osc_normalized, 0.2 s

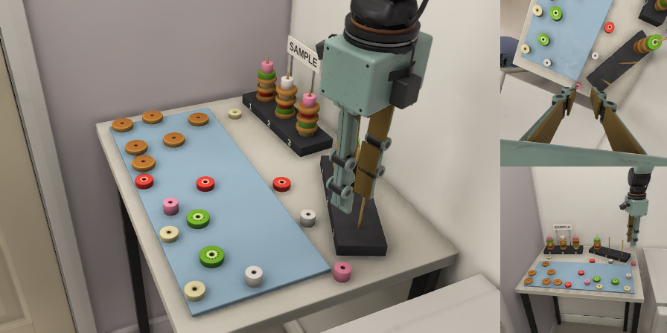R 207 -778 163, 1 -1 -100, 27 -96 2, 38. Camera -300 -356 659, 73 -36 -58, -42 -91 2

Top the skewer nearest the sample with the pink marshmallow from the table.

[-0.098, 0.063, -0.233, -0.006, -0.008, 0.070, 0.56]
